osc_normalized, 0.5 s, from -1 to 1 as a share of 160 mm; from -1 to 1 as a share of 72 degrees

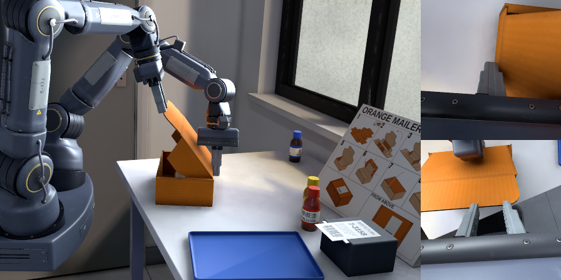R 367 9 1053, 29 -1 -96, -5 -100 0, 36. L 519 22 871, -1 -17 -98, -100 5 0, 0. Base. Camera 389 -1244 1328, 8 96 -28, 100 -7 5

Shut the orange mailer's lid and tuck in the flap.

[-0.018, 0.018, -0.086, -0.001, -0.023, -0.003, 0.35, 0.030, 0.009, -0.047, 0.000, -0.001, -0.007, 1.00, 0.000, 0.000, 0.000]
